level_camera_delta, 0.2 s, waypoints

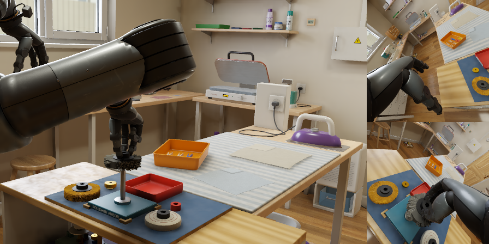R -143 286 1023, 0 100 -1, 32 1 95, 22, tips 17 28 123, 25 67 124, 6 66 124, -13 42 57. L -419 98 1145, 0 100 0, -30 0 -95, 96, tips 17 13 122, 29 -106 123, 6 -107 125, -18 -107 121. Camera 1291, 1 19 98, 100 -4 0

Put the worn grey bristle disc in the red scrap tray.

R530470550500500500485t501515496i500494499m500494498r500501499 L500500500
